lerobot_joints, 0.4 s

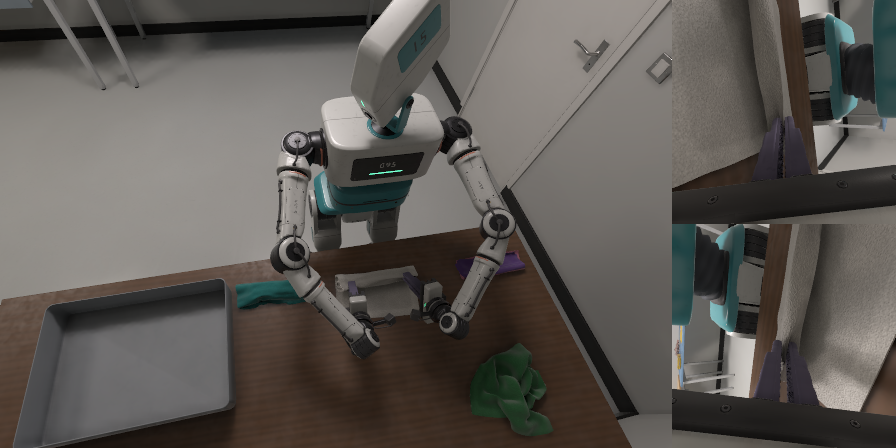R joints 81 15 -111 55 135 -105 -51, 367 -115 845, -80 10 -59, 59 1 -81, 8. L joints 82 10 -115 52 140 -103 -49, 365 80 845, -81 -11 -58, -59 0 81, 4. Torso joints 346. Base. Camera 718 -305 1888, -49 15 -86, 19 98 6
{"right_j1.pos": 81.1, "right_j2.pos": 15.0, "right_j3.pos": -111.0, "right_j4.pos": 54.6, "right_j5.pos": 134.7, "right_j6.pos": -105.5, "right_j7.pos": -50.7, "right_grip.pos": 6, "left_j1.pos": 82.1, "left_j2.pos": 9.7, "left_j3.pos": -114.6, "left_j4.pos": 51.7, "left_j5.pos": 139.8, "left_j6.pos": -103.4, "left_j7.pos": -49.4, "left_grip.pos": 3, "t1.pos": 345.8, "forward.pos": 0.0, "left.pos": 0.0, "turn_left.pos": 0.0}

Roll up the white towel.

{"right_j1.pos": 78.4, "right_j2.pos": 7.6, "right_j3.pos": -110.8, "right_j4.pos": 38.0, "right_j5.pos": 132.8, "right_j6.pos": -112.1, "right_j7.pos": -57.3, "right_grip.pos": 3, "left_j1.pos": 79.1, "left_j2.pos": 3.2, "left_j3.pos": -114.3, "left_j4.pos": 36.0, "left_j5.pos": 138.0, "left_j6.pos": -109.9, "left_j7.pos": -55.1, "left_grip.pos": 1, "t1.pos": 345.9, "forward.pos": 0.0, "left.pos": 0.0, "turn_left.pos": 0.0}
